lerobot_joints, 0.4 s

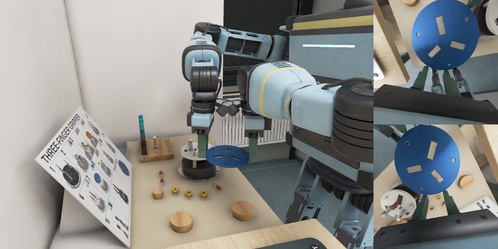R joints 109 17 -114 95 -80 70 104, 437 -57 164, 2 -1 -100, 50 87 0, 37. L joints 87 17 -88 113 -97 94 -114, 316 14 162, -3 1 -100, -50 -87 0, 37. Torso joints 521. Base. Camera 663 553 473, -26 -91 -33, -96 29 -4
{"right_j1.pos": 109.5, "right_j2.pos": 17.2, "right_j3.pos": -113.6, "right_j4.pos": 95.0, "right_j5.pos": -80.0, "right_j6.pos": 70.0, "right_j7.pos": 103.7, "right_grip.pos": 33, "left_j1.pos": 86.6, "left_j2.pos": 16.9, "left_j3.pos": -87.5, "left_j4.pos": 113.2, "left_j5.pos": -97.1, "left_j6.pos": 93.8, "left_j7.pos": -113.8, "left_grip.pos": 34, "t1.pos": 520.7, "forward.pos": 0.0, "left.pos": 0.0, "turn_left.pos": 0.0}

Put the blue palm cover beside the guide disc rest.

{"right_j1.pos": 106.6, "right_j2.pos": 6.5, "right_j3.pos": -111.2, "right_j4.pos": 88.0, "right_j5.pos": -78.5, "right_j6.pos": 70.5, "right_j7.pos": 105.7, "right_grip.pos": 33, "left_j1.pos": 85.6, "left_j2.pos": 29.0, "left_j3.pos": -87.7, "left_j4.pos": 122.6, "left_j5.pos": -99.2, "left_j6.pos": 92.5, "left_j7.pos": -114.4, "left_grip.pos": 33, "t1.pos": 520.7, "forward.pos": 0.0, "left.pos": 0.0, "turn_left.pos": 0.0}
